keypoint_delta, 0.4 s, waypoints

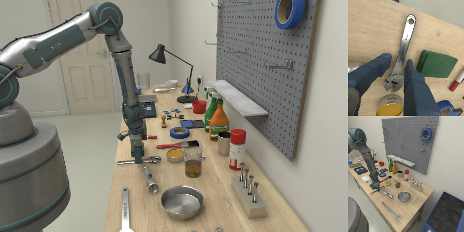R -187 614 1063, -1 98 20, -7 -20 98, 36. Camera 644, -1 37 93, 100 3 0

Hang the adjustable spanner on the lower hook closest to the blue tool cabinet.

R502517498499498505500500497
